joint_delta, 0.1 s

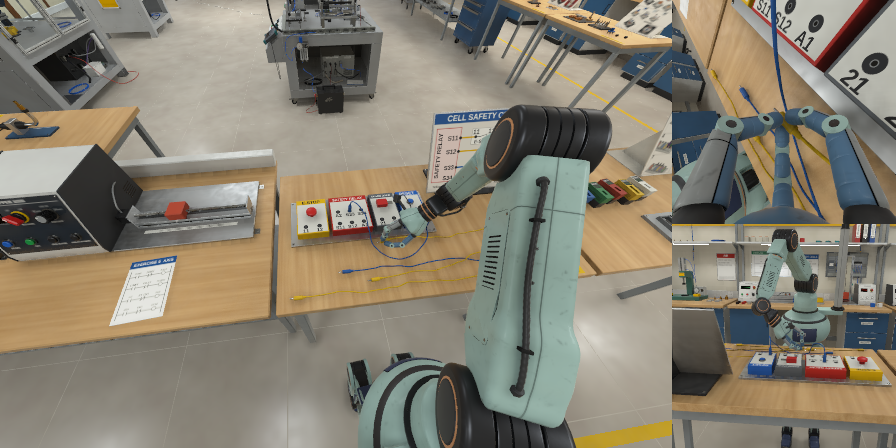R joints 23 44 101 47 64 25, 425 -26 59, -6 70 -71, 7 -71 -71, 7, tips 0 -10 143, 12 4 144, -12 4 144. Torso joints 275. Base. Camera 45 200 715, 58 -8 -81, -14 -99 0

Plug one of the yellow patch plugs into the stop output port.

R489450535492463533493t500497501i498502499m503501499 B500500500
